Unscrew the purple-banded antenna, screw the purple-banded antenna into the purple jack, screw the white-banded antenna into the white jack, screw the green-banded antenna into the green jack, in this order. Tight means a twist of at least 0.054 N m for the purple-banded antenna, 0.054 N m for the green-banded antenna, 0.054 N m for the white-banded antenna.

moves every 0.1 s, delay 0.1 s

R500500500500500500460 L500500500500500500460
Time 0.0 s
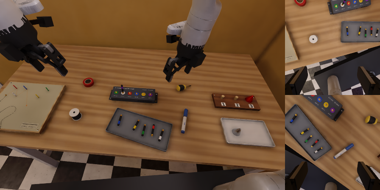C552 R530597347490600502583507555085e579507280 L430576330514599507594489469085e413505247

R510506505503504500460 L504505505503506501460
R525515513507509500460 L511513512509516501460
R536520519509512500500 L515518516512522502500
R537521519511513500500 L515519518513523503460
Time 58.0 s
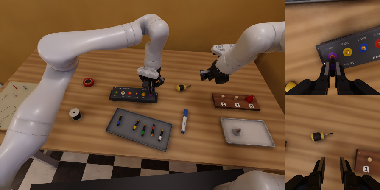C552 R571621369496590544600500508027e582506268 L508645373500600500407500536009e438566338

L500500500
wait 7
L500500500500500500509
hold
hold
hold
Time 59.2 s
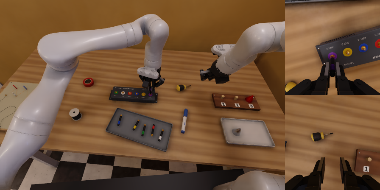C552 R571621369496590544600500508027e582506268 L508645373500600500407500536010e438566338

hold
L500500500500491500500e501492496
L500499500500477500500e505482490
L501497499500470500500e508478486
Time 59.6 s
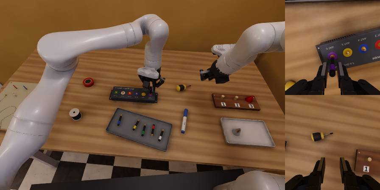C552 R571621369496590544600500508027e582506268 L508645373500600500405500531018e438565337

L500497500500469500500e510478484
L500499500500468500500e511479484
L500499500500468500500e512481483
L500500500500468500500e514482483
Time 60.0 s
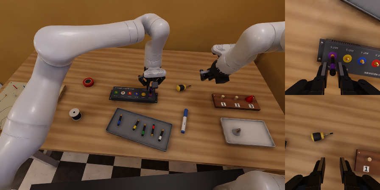C552 R571621369496590544600500508027e582506268 L508644373500600500402500483018e443555331

L500500501500467500500e515483482
L500500500500466500500e517485481
L500499500500466500500e519487480
L500499500501466500500e520489480
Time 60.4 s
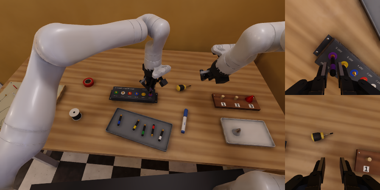C552 R571621369496590544600500508027e582506268 L508644373500600499423500436018e450548323

L499500500501465500500e521491481
L500500500500466500500e522494482
L499500501500469500500e517497487
L500500500500472500500
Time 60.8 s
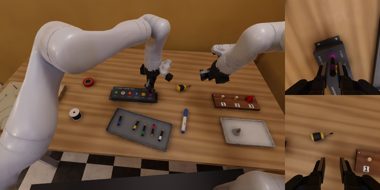C552 R571621369496590544600500508027e582506268 L508644373500600500468500405018e460545314

L500500499500473500500
L500500500500474500500
L499500501500474500500
L500501500500473500500
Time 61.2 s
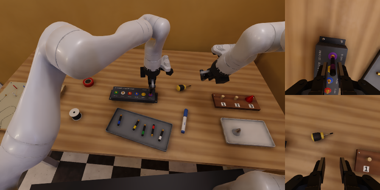C552 R571621369496590544600500508027e582506268 L508644373500600500510500401018e463544312

L500501499500473501500
L500500500500473501500
L500500500501473500500
L500501500500473500500
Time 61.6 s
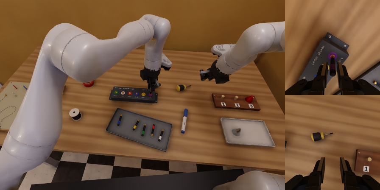C552 R571621369496590544600500508027e582506268 L508644373500600500551500414018e466545310

L500500500500473500500
L500500500500473500500
L500500500500474500500
L500500501500474500500
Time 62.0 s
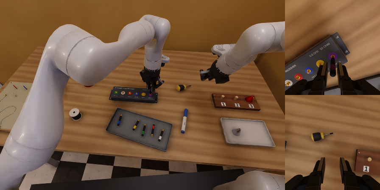C552 R571621369496590544600500508027e582506268 L508644373500600500585500447018e468545308

L500501500500473500500
L501500499500473500500
L500500500500473500500
L499500501500473500500
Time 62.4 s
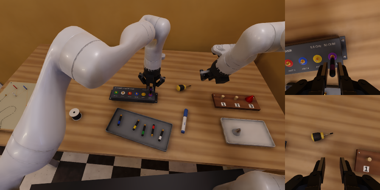C552 R571621369496590544600500508027e582506268 L508644373500600500598500481018e470545307

L499501500500473501500e509503495
L501500499500473501500e510503494
L501500499500473500500e507502495
L499500501500473500500
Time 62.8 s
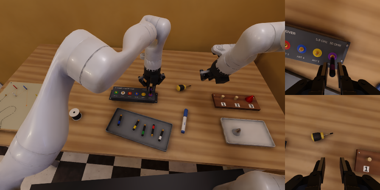C552 R571621369496590544600500508027e582506268 L508644373500600500597500524018e473546305

L500501500500474500500
L501500500500473500500
L499499500500473500500
L500500500500473500500
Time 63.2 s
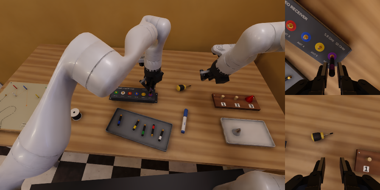C552 R571621369496590544600500508027e582506268 L508644373500600500579500562018e476547304

L501501499500473500500
L500501500500473500500
L499500501500473500500
L500500500500473500500
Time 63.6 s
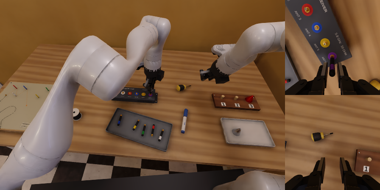C552 R571621369496590544600500508027e582506268 L508644373500600500546500589018e478548302

L500501499500474500500
L500501500499474500500e511508496
L499500501499473500500e517513494
L500500500500472500500e519514492
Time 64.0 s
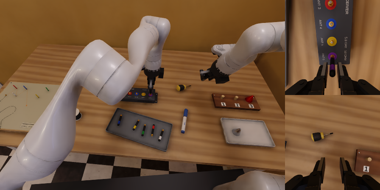C552 R571621369496590544600500508027e582506268 L508645373500600500505500600018e481550301

L501500499500471501500e519516492
L500501500500470501500e520520493
L500501500500470500500e519521494
L500500500500480499500e511514497
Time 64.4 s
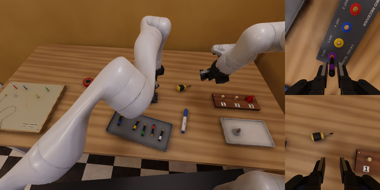C552 R571621369496590544600500508027e582506268 L508644373499600500461500592018e490557297

L500500500500493500500
L500500500
L501501500500501500488
hold
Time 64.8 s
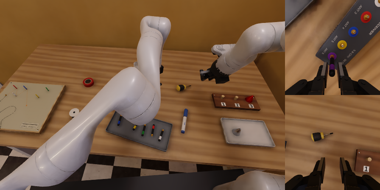C552 R571621369496590544600500508027e582506268 L508645373500600500445500583018e493561296

hold
hold
hold
hold
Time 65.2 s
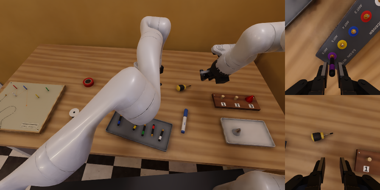C552 R571621369496590544600500508027e582506268 L508645373500600500445500584014e493561296

hold
hold
hold
L499500501500511500500e493493503
L499500500500524500500e486484505
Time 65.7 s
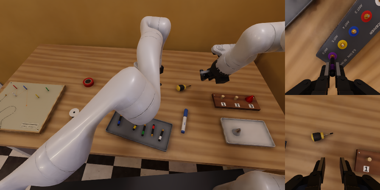C552 R571621369496590544600500508027e582506268 L508645373500600500445500584009e493561296

L499500500500530500500e481480507
L499500501500531500500e479481509
L499500501500532500500e478483510
L499500501500533500500e477484511
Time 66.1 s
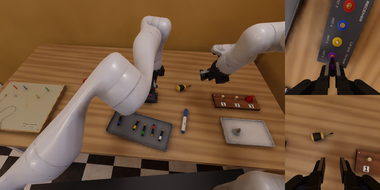C552 R571621369496589544600500508027e582506268 L508645373499600500491500600009e483551300

L499500501500533499500e476486512
L499500501500534499500e476488513
L499500501500535500500e474490515
L499500501500535500500e474492517
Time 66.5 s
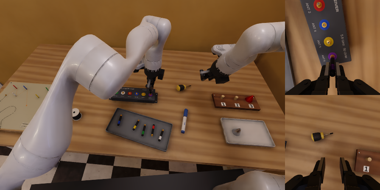C552 R571621369496589544600500508027e582506268 L508645373500600500537500593009e475547304

L499500501499536499500e473494518
L499500501499536499500e473497518
L499500501500534499500e475499518
L499500501500531499500e481500514
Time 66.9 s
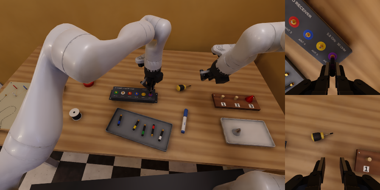C552 R571621369496589544600500508027e582506268 L508645373499600500581501559009e464545311

L499500501499528499500e489502509
L500500501500526500500e493502506
L500500501500526500500e494501505
L500500501500527500500
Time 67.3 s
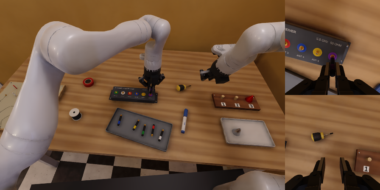C552 R571621369496589544600500508027e582506268 L508645373499600500599500517009e458545315

L500500501500527500500
L500500501500527500500
L500500501500527499500
L500500501500527500500
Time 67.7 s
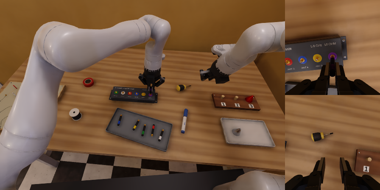C552 R571621369496589544600500508027e582506268 L508645373500600500597501474009e456545317

L500500501500526500500
L500500501500526500500
L500500501500527500500
L500500501500527500500
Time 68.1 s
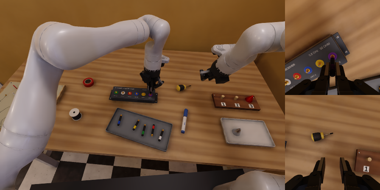C552 R571621369496590544600500508027e582506268 L508645373500600500577500437009e454546319

L500500501500526500500
L500500501500527500500
L500500501500527500500
L500500501500527500500
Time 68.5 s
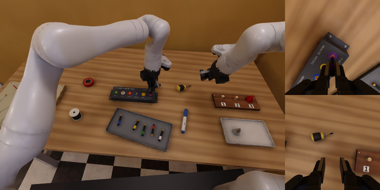C552 R571621369496590544600500508027e582506268 L508645373500600500544500410009e452547321

L500500501500527500500
L500500501500526500500
L500500501500526500500
L500500501500527500500
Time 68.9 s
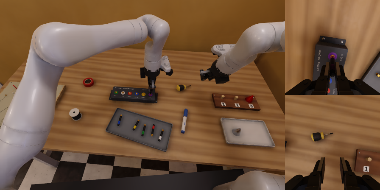C552 R571621369496590544600500508027e582506268 L508645373500600500503500400009e450548323

L500500501500527500500
L500500501500527500500
L500500501500527500500
L500500501500527500500
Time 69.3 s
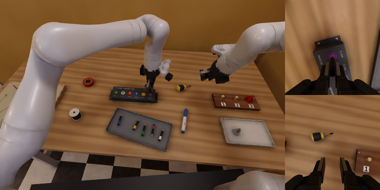C552 R571621369496590544600500508027e582506268 L508645373500600500461500408009e448549325

L500500500500526500500e494506507
L500500500500527500500e490510511
L500500500500529500500e487515515
L500500500500531500500e487518517
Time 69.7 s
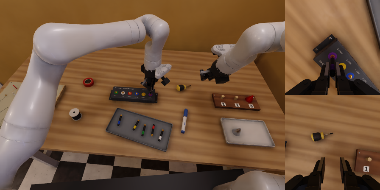C552 R571621369496590544600500508027e582506268 L508645373500600500427500432009e445552328

L500500500499531500510e488520516
L500500500499522500509e492515511
hold
L500500500
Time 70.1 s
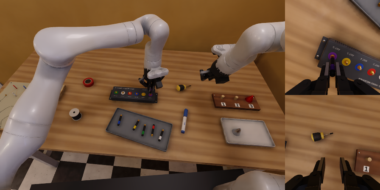C552 R571621369496589544600500508027e582506268 L508645373500600500405500469010e440559334

hold
L501501499500500500500
hold
hold
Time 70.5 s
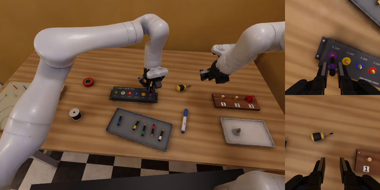C552 R571621369496590544600500508027e582506268 L508645373500600500405500470018e440560334

hold
hold
L500500500500486500500e504492494
L500500500500472500500e509483487
L500499499500468500500e512481484
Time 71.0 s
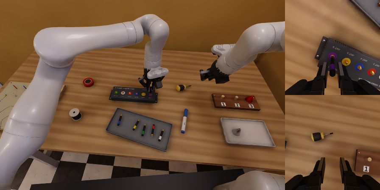C552 R571621369496590544600500508027e582506268 L508645373500600500410500456018e442556332

L500500500500467500500e514482483
L500500500500466500500e516483482
L500499500500466500500e517484481
L500499500500466500500e518486481
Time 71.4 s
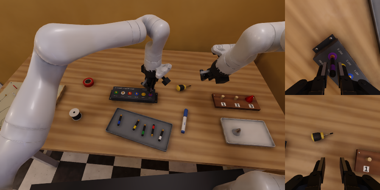C552 R571621369496590544600500508027e582506268 L508645373500600500439500421018e447550326

L500500500500465500500e520488481
L500500500500465500500e521490480
L500499501501468500500e520493482
L500499501501471500500e518495484
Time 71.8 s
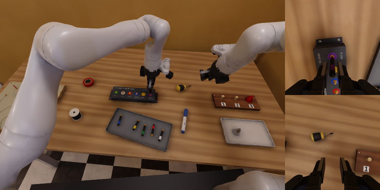C552 R571621369496590544600500508027e582506268 L508645373500600500489500401018e456546317

L500500500500473500500e518498485
L500501500500473500500e516500488
L500500500500473500500e511500492
L500500500500473500500
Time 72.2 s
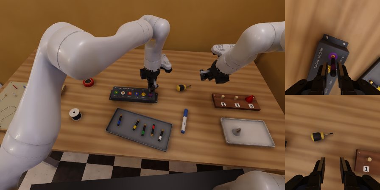C552 R571621369496590544600500508027e582506268 L508645373500600500533500406018e464545311

L499500500500473500500
L500500499500474501500
L500500500500474501500
L500501500500473500500
